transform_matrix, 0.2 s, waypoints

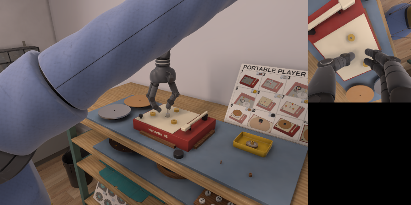R 695 -127 134, -1 0 -100, -85 52 1, 25, tips 0 -24 176, 15 24 178, -15 24 178. Base. Camera 29 -657 506, 69 61 -39, 65 -76 -3
matrix: -0.523 -0.852 -0.010 0.695 -0.852 0.523 0.004 -0.127 0.002 0.011 -1.000 0.134; gripper: 0.025; thumb: 0.000 -0.024 0.176; index: 0.015 0.024 0.178; middle: -0.015 0.024 0.178
base: 0.000 0.000 0.000

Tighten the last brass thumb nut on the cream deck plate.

matrix: -0.111 -0.994 -0.006 0.696 -0.994 0.111 0.000 -0.117 0.001 0.006 -1.000 0.134; gripper: 0.026; thumb: 0.000 -0.025 0.176; index: 0.015 0.023 0.178; middle: -0.015 0.023 0.178
